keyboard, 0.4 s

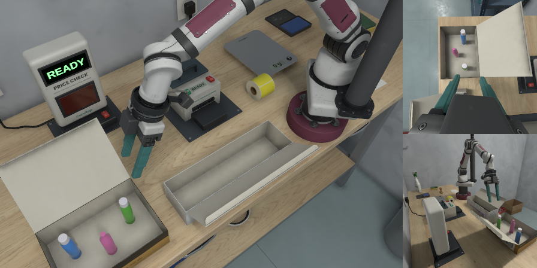R -145 594 395, -33 93 -17, -48 -1 88, 48. Camera 791, 0 79 62, 100 0 0

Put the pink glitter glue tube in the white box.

> a25 f51 s73 k3 q6 j3
